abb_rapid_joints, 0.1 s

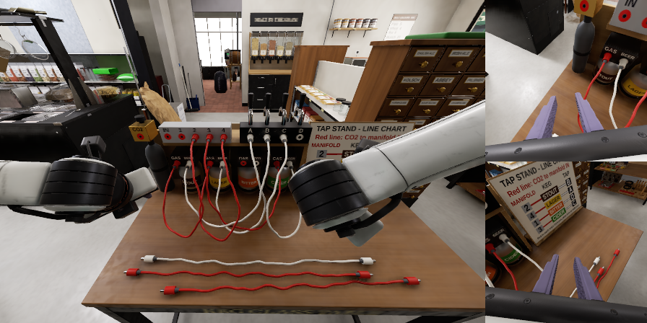R joints 127 25 -117 133 -97 100 -20, 412 -222 224, 50 -52 -69, -82 -55 -18, 33. L joints 121 54 -119 137 -120 89 -59, 460 286 198, 59 32 -74, 58 -81 11, 40. Torso joints 347. Base. Head 0 35. Camera 158 0 533, 82 0 -57, 0 -100 0
T_ROB_R: MoveAbsJ [127.0,25.4,-116.7,133.1,-97.4,99.9,-20.1], vmax, fine, tool0;
T_ROB_R: g_MoveTo 33.0;
T_ROB_L: MoveAbsJ [120.7,54.0,-118.8,136.6,-120.0,89.1,-59.4], vmax, fine, tool0;
T_ROB_L: g_MoveTo 40.1;
Set_torso [346.6];
Set_base [0.0,0.0,0.0];
Set_head [0.0,35.0];

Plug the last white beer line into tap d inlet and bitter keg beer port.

T_ROB_R: MoveAbsJ [122.4,27.0,-122.2,132.2,-98.2,100.4,-16.1], vmax, fine, tool0;
T_ROB_L: MoveAbsJ [115.7,45.0,-120.5,137.2,-119.5,95.4,-44.5], vmax, fine, tool0;
Set_base [0.2,0.0,0.0];
